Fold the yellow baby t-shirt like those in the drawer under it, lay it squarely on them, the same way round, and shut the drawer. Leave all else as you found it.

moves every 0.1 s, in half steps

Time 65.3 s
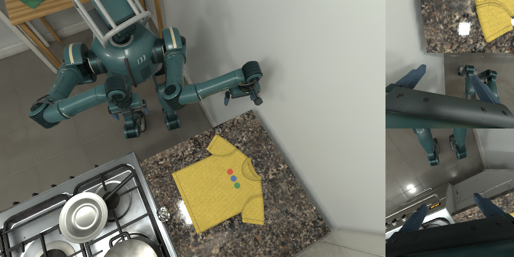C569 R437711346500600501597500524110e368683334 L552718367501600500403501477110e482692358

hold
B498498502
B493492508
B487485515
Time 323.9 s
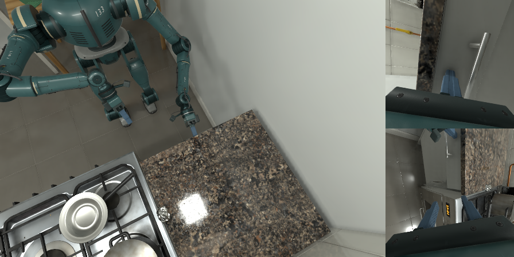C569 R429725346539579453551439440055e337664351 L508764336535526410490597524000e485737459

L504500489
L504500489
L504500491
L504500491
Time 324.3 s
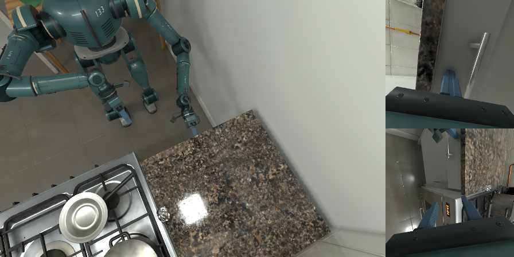C569 R429725346539579453551439440055e337664351 L509764334535526410490597524000e485737457

L504500489
L504500489
L504500491
L505500493
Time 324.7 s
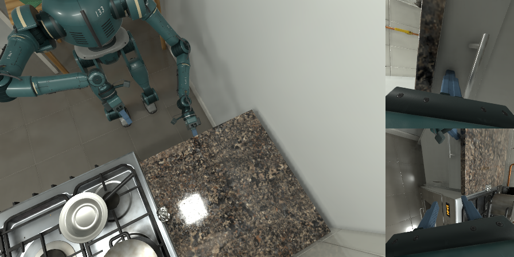C569 R429725346539579453551439440055e337664351 L509764332535526410490597524000e484736455

L503500493
L503500493
L503500493
L503500493
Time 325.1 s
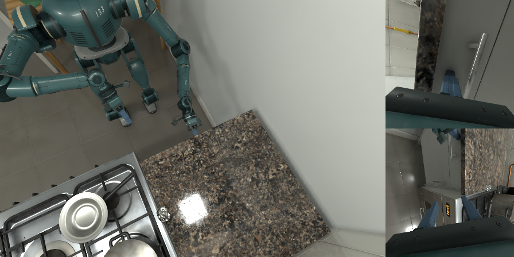C569 R429725346539579453551439440055e337664351 L510764330535526410490597524000e484736453

hold
hold
L502500501
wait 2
L496498511
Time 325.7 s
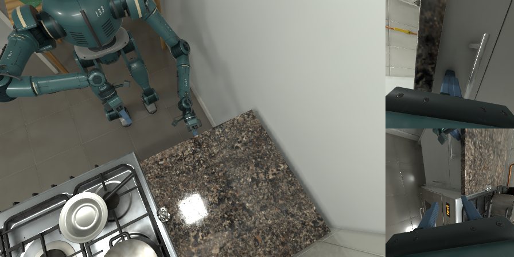C569 R429725346539579453551439440055e337664351 L510764330535526410490597524000e484736452

L491498522
L487498532
L486496535
L483494536
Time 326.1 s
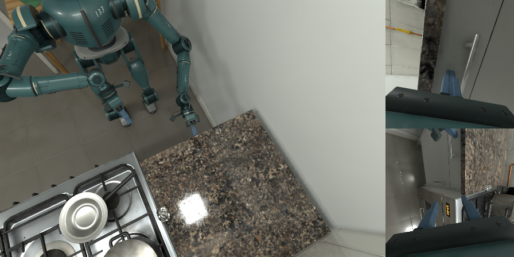C569 R429725346539579453551439440055e337664351 L508763337535526410490596524000e485737459

L482494540
L479494543
L480494544501500498514
L479492543503500499508
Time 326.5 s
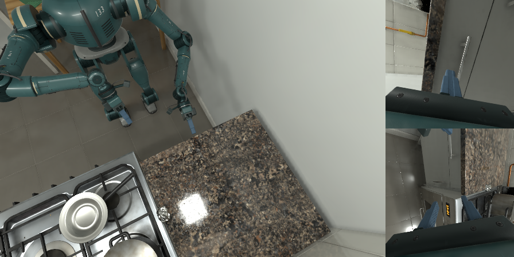C569 R429725346539579453551439440055e337664351 L503762346535527410491596525003e487738468

L476492544502500501522
L473490545504500501500
L472490545504500501531
L469490546506502502500
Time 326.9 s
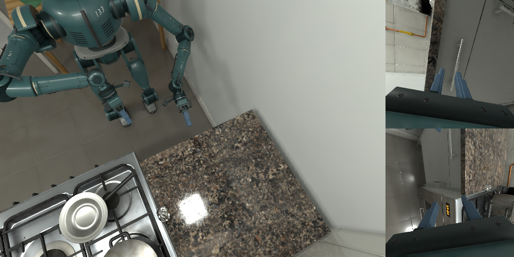C569 R429725346539579453551439440055e337664351 L497760355535529411489596527030e489736477

L467492545506502502529
L464490546506500502500
L465490544506500502522
L467490541506502502500
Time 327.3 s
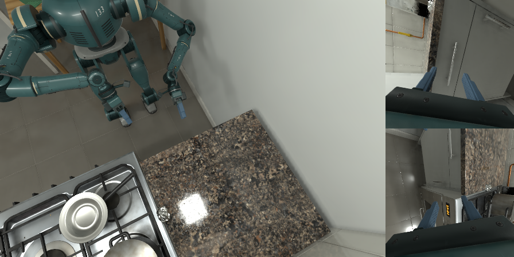C569 R429725346539579453551439440055e337664351 L490758365534534412488594532065e491734484

L468492537506502502500
L471494534506502502500
L476494527504500501500
L487496516502500501500
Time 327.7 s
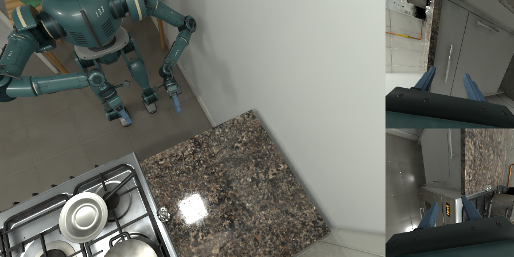C569 R429725346539579453551439440055e337664351 L484756371532537413487593535066e492732489

hold
hold
hold
hold
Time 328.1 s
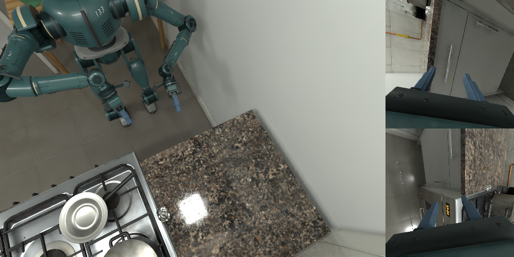C569 R429725346539579453551439440055e337664351 L484756371532537413487593535066e492731490

hold
hold
hold
hold
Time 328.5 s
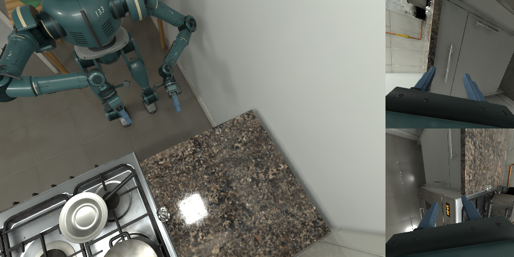C569 R429725346539579453551439440055e337664351 L484756371532537413487593535066e492731490

done
